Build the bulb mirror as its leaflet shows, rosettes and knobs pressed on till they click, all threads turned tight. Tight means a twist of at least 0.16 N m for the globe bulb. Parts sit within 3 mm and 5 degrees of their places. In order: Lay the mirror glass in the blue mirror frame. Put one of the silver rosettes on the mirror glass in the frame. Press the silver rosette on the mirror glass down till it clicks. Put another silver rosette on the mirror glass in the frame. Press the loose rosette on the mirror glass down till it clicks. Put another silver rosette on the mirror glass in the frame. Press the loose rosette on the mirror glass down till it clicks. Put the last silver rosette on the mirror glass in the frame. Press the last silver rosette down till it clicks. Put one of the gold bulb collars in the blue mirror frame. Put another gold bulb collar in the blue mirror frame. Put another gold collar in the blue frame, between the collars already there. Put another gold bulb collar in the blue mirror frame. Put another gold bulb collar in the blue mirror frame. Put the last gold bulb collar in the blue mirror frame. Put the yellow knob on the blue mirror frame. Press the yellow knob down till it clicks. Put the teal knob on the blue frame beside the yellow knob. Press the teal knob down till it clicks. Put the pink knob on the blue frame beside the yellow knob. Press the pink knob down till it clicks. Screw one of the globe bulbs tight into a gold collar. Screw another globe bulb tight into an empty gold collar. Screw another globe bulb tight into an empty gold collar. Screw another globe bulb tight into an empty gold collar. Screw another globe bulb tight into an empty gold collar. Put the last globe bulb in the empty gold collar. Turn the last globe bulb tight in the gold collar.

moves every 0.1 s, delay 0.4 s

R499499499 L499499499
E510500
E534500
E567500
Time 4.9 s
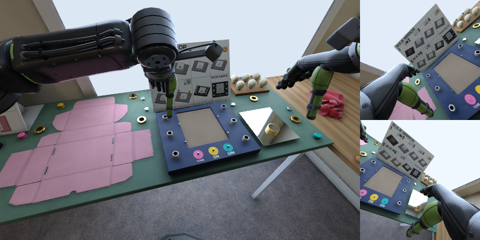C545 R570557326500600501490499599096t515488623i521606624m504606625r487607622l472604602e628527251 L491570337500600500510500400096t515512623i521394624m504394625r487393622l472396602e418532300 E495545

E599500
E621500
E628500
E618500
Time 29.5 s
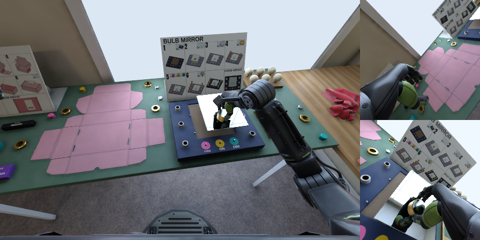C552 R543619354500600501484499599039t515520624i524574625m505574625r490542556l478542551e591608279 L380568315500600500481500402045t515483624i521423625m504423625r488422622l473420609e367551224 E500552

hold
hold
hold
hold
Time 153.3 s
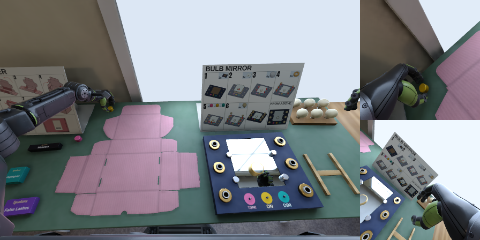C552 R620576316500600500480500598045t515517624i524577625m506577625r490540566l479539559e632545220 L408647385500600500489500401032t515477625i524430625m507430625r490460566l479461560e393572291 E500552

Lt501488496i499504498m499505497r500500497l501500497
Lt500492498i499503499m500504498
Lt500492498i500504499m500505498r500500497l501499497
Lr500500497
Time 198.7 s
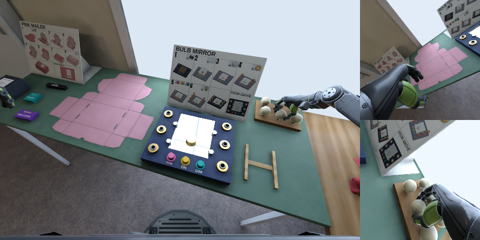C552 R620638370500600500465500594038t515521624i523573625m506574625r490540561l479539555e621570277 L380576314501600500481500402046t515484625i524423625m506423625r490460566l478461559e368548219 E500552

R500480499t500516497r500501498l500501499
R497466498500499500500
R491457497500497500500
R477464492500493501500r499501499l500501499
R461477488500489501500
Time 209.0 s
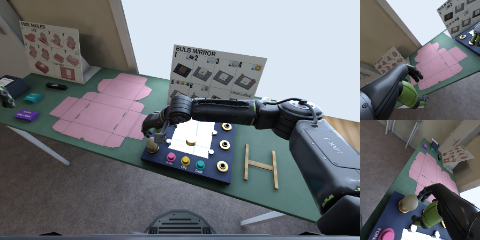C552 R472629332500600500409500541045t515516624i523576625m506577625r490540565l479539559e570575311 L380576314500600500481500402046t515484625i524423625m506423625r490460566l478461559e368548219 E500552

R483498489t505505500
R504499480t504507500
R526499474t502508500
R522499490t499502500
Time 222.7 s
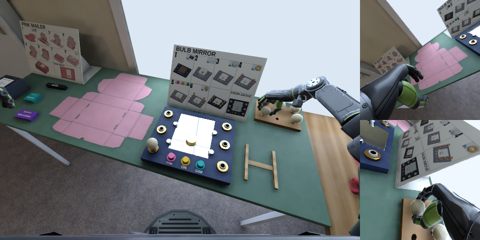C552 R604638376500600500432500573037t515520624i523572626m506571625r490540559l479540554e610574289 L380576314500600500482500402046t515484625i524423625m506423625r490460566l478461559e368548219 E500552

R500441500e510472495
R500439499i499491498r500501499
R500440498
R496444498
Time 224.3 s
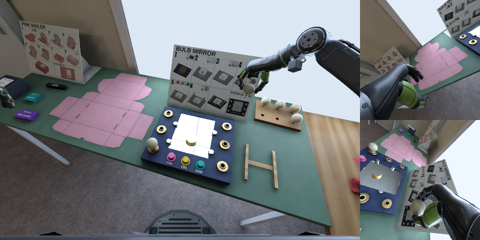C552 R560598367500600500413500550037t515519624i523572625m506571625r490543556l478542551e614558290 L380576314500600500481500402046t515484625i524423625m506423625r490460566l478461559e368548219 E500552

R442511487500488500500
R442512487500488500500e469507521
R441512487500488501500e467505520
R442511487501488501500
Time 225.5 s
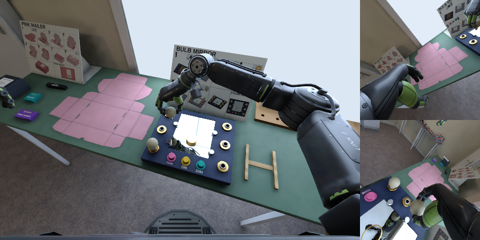C552 R487614351500600500400500500037t515519624i523572625m506571625r490543556l478542551e576567311 L380576314500600500482500402046t515484625i524423625m506423625r490460566l478461559e369548218 E500552

Rt500515497
hold
hold
hold
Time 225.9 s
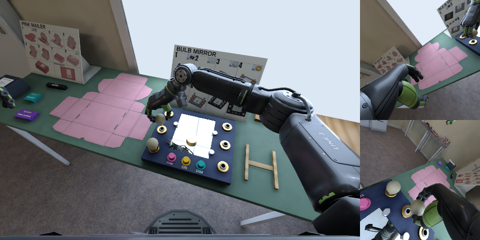C552 R478623349500600500400500494037t515519624i523572625m506571625r490543556l478542551e565572312 L380577314500600500482500402046t515484625i524423625m506423625r490460566l478461559e369548218 E500552

hold
R502502498499500501500
R502505497497500501500
R502509498
R501510499499500500500
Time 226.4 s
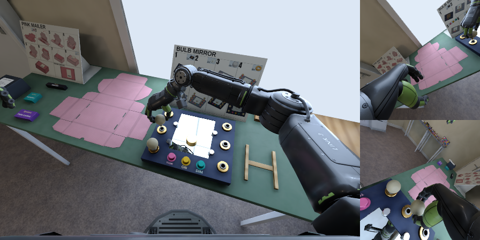C552 R478623349500600500400500494037t514519624i523572625m506571625r490543556l478542551e565572312 L380577314500600500481500402046t515484625i524423625m506423625r490460566l478461559e369548219 E500552

R501509499
R501506499500502500500
R501503499500513500500
R501500499500524500500e515493500
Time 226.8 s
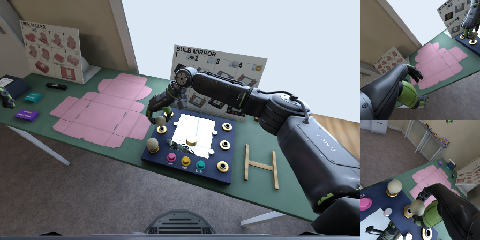C552 R479625349499600497400499494037t514519624i523572625m506571625r490543556l478542551e565574312 L380576314500600500482500402046t515484625i524423625m506423625r490460566l478461559e368548219 E500552

R501499499500529500500t503516497
R500500500500531500500
R500500500500531500500
R500499499500528500500
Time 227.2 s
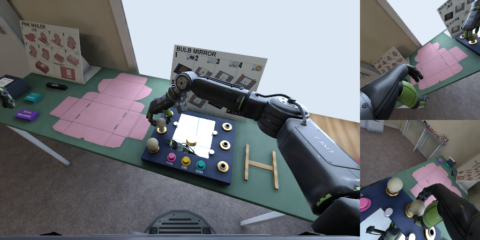C552 R479629349499600496400500502037t513519624i524572625m506571625r490543556l478542551e566575311 L380577314500600500481500402046t515484625i524423625m506423625r490460566l478461559e369548218 E500552

R500499500500518501500
hold
hold
hold
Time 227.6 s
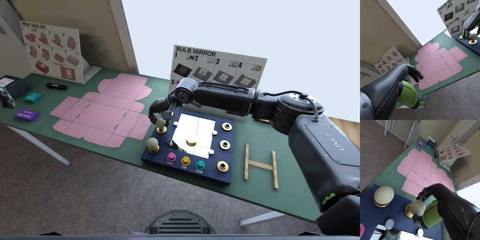C552 R478629349498600497411500545037t513519624i524571625m506571625r490543556l478542551e571571312 L380576314500600500482500402046t515484625i524423625m506423625r490460566l478461559e368548219 E500552

Rt502508499i499496499m500497499
R500498499501500500500t500501500i500500501m500499500
R501499498502500498500t500498500i500502500m500502500
R501499497502500498500t500497500i500504500m500504500
R496499496502500499500
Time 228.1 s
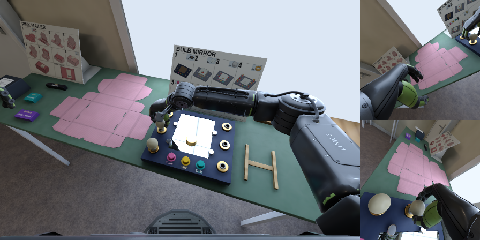C552 R478629349497600497419499559037t513519624i523571625m506571625r490543556l478542551e571571311 L380577314500600500482500402046t515484625i524423625m506423625r490460566l478461559e368548219 E500552

R490499496
R483499497
R483499495
R501499481t501505500
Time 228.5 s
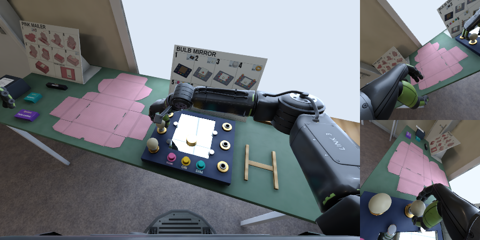C552 R478629349499600500419500559043t513516624i523574625m506574625r490543556l478542551e571571311 L380577314500600500481500402046t515484625i524423625m506423625r490460566l478461559e369548219 E500552

R520499469t501507500
R520499486i500502500m500502500r500499502l500499502e518498497
R508499512r500499504l500499503
R507500523l500499503
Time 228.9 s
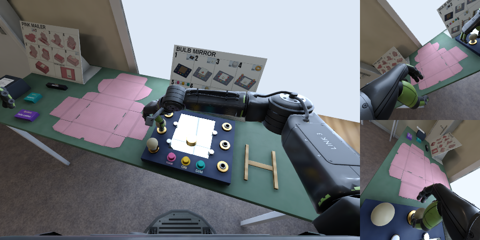C552 R472629346499600500419499559049t513511624i523575625m506575625r490543556l478542551e566572312 L380577314500600500482500402046t515484625i524423625m506423625r490460566l478461559e368548219 E500552

R512500521500501499500r500500503l500500503
R515499517
R516499514m499495499r500500502l501500501
R521499509i500497500m499496499r500499501
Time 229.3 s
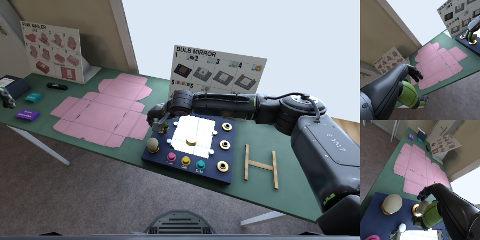C552 R478629344499600500419499558047t514516624i523577625m507580626r490542559l478541553e572572312 L380576314500600500482500402046t515484625i524423625m506423625r490460566l478461559e368548219 E500552

R521499507i499494499m500499500
R497499514i499490499l500499501
R473499519i499489499
R475499504i500497500m500501500r500500501e473498507
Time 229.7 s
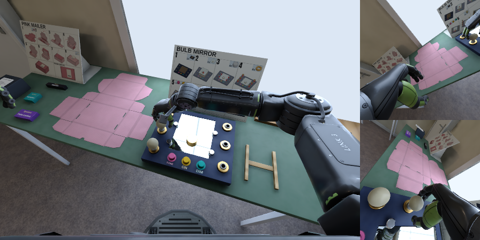C552 R483629350500600500419500559049t514516624i524583626m506577625r490542561l478541555e575571311 L380577314500600500481500402046t515484625i524423625m506423625r490460566l478461559e369548219 E500552

R491499485t501500500i500501500r500500502l500500502
R496499478i500503500
R489498479r500500502l501500502
R481498487t505502500
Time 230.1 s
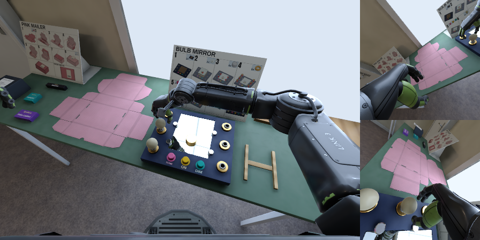C552 R479629356500600500419500559044t514516624i523575625m506576625r490541562l478540556e570571312 L380576314500600500482500402046t515484625i524423625m506423625r490460566l478461559e368548219 E500552

R481499491t506504500
R500499480t504508500
R520499469t502508500
R520499486t499503500r500500501
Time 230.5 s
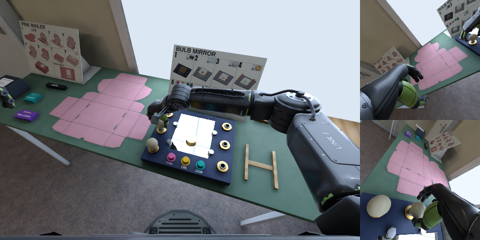C552 R475629348500600500419500559050t512512624i523577625m506577625r490541564l478540558e568571312 L380576314500600500481500402046t515484625i524423625m506423625r490460566l478461559e368548219 E500552

R508499512t498499500l500500501e501495501
R506499523m500498500
R511499521
R515500517m499496499
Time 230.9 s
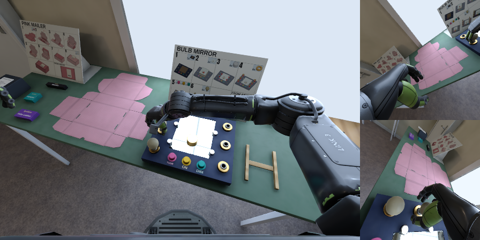C552 R478629340500600501419500559045t517518624i523577625m506578625r490541564l479540558e572572311 L380577314500600500482500402046t515484625i524423625m506423625r490460566l478461559e369548219 E500552

R516500514m499495499
R521499509i500497500m499496499
R521499506i500495500m500499500
R497500513i500491500m500501500
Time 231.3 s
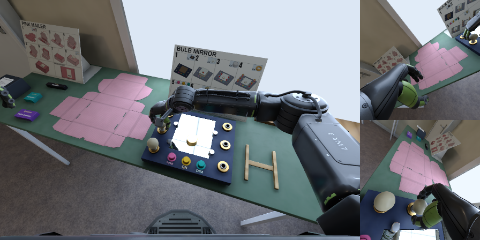C552 R480629347500600500419500559048t515517624i523579625m507580626r490541565l479539559e573570311 L380577314500600500482500402046t515484625i524423625m506423625r490460566l478461559e369548219 E500552

R472500519i500489500
R475499505i500497500
R492499485i500501500e498498501
R496499477e503498500
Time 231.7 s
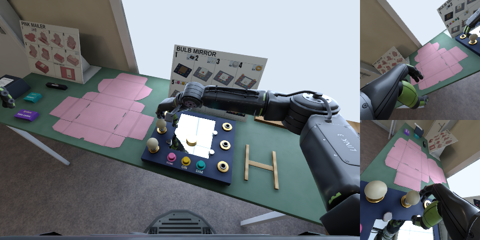C552 R487629352500600500419500559047t515516624i524582625m506576625r490541565l479539559e577570310 L380576314500600500481500402046t515484625i524423625m506423625r490460566l478461559e368548218 E500552

R489498479t504501500
R481498487t505502500
R480499491t505504500
R499499480t504507500
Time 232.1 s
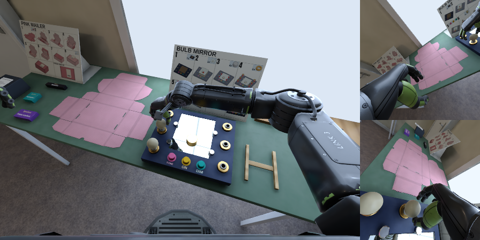C552 R479630352500600500419500559046t512515624i524576625m506577625r490541565l479539559e570570312 L380577314500600500482500402046t515484625i524423625m506423625r490460566l478461559e369548218 E500552

R521499470t502508500
R521499486t499502500r500500501
R508499511
R506500522t498498500m500498500
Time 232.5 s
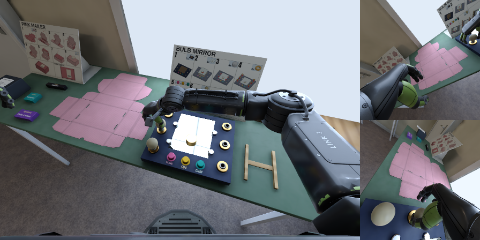C552 R472629346500600500419500559049t516513624i524577625m506577625r490541565l479539559e565571313 L380576314500600500482500402046t515484625i524423625m506423625r490460566l478461559e368548219 E500552

R511499521m499496500
R515499517e506494500
R516499515m499494500
R521500510
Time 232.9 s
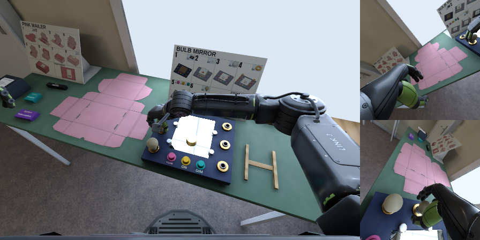C552 R478630345500600500419499558046t516517624i524577625m507581625r490541566l479539559e572571312 L380576314500600500482500402046t515484625i524423625m506423625r490460566l478461559e368548219 E500552

R521500507m500499500
R498500513i498491500m500501500
R473499518i499490500m500502500
R475498504i500497500
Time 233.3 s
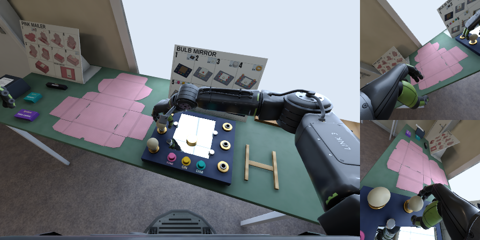C552 R484630351500600500419500559048t515516624i525584625m506576625r490541566l479539559e576569311 L380577314500600500481500402046t515484625i524423625m506423625r490460566l478461559e369548218 E500552

R492499486i500501500
R502499479e508498499
R502499481
R501498489t503502500
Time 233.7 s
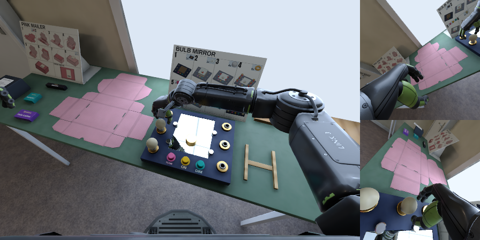C552 R479630356500600500419500559045t515516624i523575625m506577626r490541566l479539559e570570312 L380576314500600500482500402046t515484625i524423625m506423625r490460566l478461559e368548219 E500552

Rt501501500
hold
hold
R494499498
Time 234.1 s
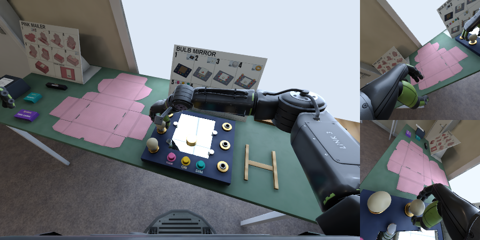C552 R479630349500600500419500559046t515516624i523577625m506577626r490541566l479539559e571570312 L380576314500600500481500402046t515484625i524423625m506423625r490460566l478461559e368548219 E500552

R487499496
R482499496
R483498495t500503500
R501499481
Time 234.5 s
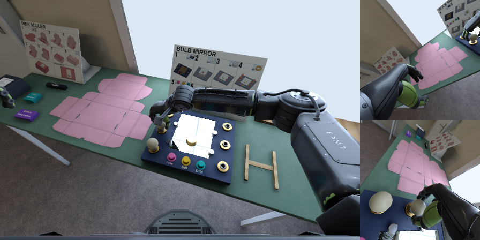C552 R479630348500600500419500559046t515516624i523577625m506577626r490541566l479539559e571570312 L380576314500600500482500402046t515484625i524423625m506423625r490460566l478461559e369548219 E500552

R521499469t499506500
R520500486t500502500
R508499512
R506499522t500499500e496493503
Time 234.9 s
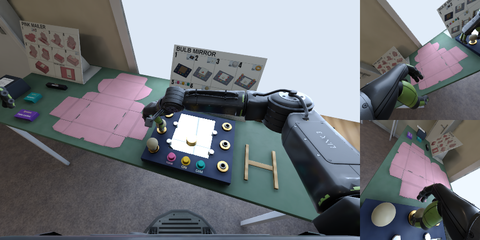C552 R472630346500600500419500559049t516513625i523577625m506577626r490541566l479540559e565570313 L380576314500600500482500402046t515484625i524423625m506423625r490460566l478461559e369548219 E500552

R511500520
R514500517m499496499
R516499514m499495499
R521499510i500498500
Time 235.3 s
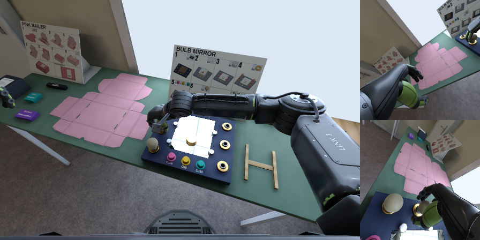C552 R477630344499600500419499559046t515517625i523577625m507580626r490541566l479540559e572571312 L380576314500600500482500402046t515484625i524423625m506423625r490460566l478461559e368548219 E500552

R521499507i500495500
R498499513i499491499m500501500
R473499518i499489499
R475499504i500496500
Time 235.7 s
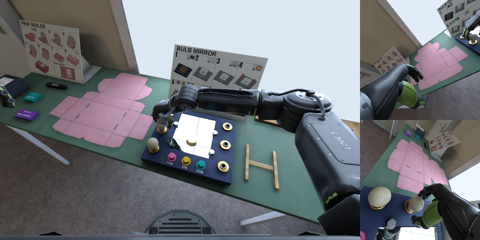C552 R483630350500600500419500559048t515516625i524583626m506577625r490541566l479540559e574569311 L380576314500600500481500402046t515484625i524423625m506423625r490460566l478461559e369548219 E500552

R492499485i500501500
R496499478e502498500
R489499479t505502500i500502500
R481498487t505503500
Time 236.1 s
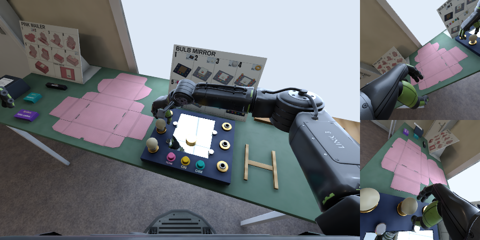C552 R478630356500600500419500559045t515516625i523575625m506577625r490541566l479540559e570569312 L380576314500600500481500402046t515484625i524423625m506423625r490460566l478461559e368548219 E500552

R481499491t505505500
R500499480t504507500
R520499469t502507499
R520499486t499502500
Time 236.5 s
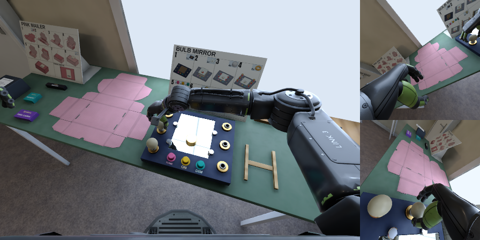C552 R475630348500600500419500559050t513512624i524577625m506577625r490541566l479540559e568569312 L380576314500600500481500402046t515484625i524423625m506423625r490460566l478461559e368548219 E500552

R509499512t498499500
R506499522
R510500519
R507499513t499499500m499496500
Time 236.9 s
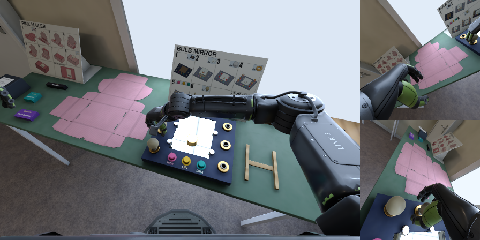C552 R477630339500600501419500559044t518518624i524577625m506577625r490541566l479540559e571571312 L380577314500600500482500402046t515484625i524423625m506423625r490460566l478461559e369548219 E500552

R501498507t499505500i500495500m499499500e495495502
R499498503i500499500
R499499500m500501500
Rt500500499i500499500m500498500
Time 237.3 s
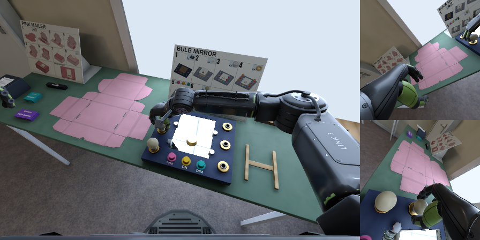C552 R480631347500600500419500559047t516517624i524577625m507581626r490541566l479540559e573570311 L380577314500600500482500402046t515484625i524423625m506423625r490460566l478461559e369548219 E500552

Rt501506499i499495500m500495499r500500499l500500499
Rt501512498i499492499m500493498r500500497l500500497
Rt501515497i499492498m500493498l501500497
Rt501515497r500500497
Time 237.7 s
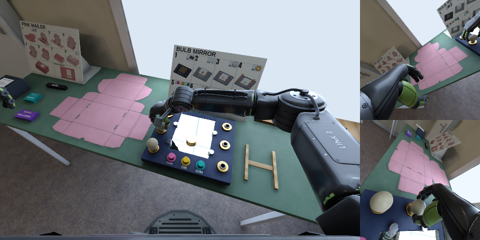C552 R479631348500600500419500559043t515520624i524577625m506579626r490541566l479540559e571569312 L380577314500600500481500402046t515484625i524423625m506423625r490460566l478461559e368548219 E500552

Rt501516497i499492499m500494499r500500497l501501498
R501499500500501500500t502518497i499491499m500493499l501500498
R501499500500506500500t502519496i499490499r500500497l500500498
R501499500500512500500t502520495m500492498r500500497l500500498
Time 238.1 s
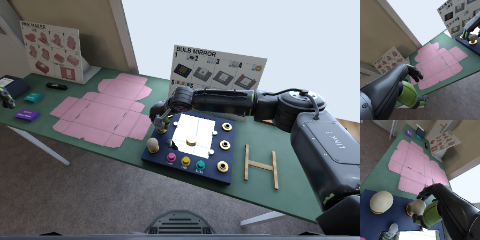C552 R479631348500600500419500559038t515521624i524574625m506575625r490541563l479540557e571569312 L380577314500600500482500402046t515484625i524423625m506423625r490460566l478461559e368548219 E500552

R501499500500515500500i499490498l500500498
R501499500500516500500r500501497l500501498
R501499500501516500500l500501498
R501499500501516500500
R501499501500516500500t505520495r499501499l500501499
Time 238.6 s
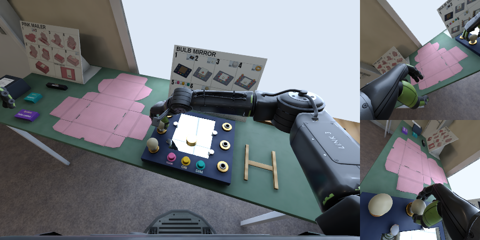C552 R479631348500600500425500566038t514522624i524574626m506575625r490540560l479540554e570570312 L380577314500600500482500402046t515484625i524423625m506423625r490460566l478461559e368548219 E500552

R501499501500515500500
R501499500500511500500t507520495m500493498
R500499500500508500500t508520495r500501499
R500499500500506500500
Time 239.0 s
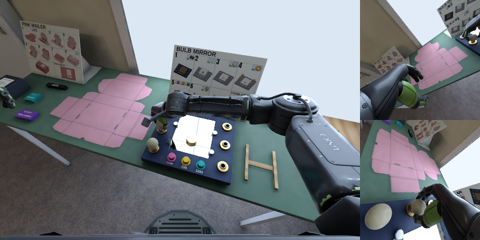C552 R479631348500600500444500583037t511522624i525573625m506574625r490541557l478541551e567573312 L380577314500600500482500402046t515484625i524423625m506423625r490460566l478461559e368548219 E500552

R500499500501506500500
R500499500501506500500t510520495e494497502
R500499500500505500500
R501499499500499500500
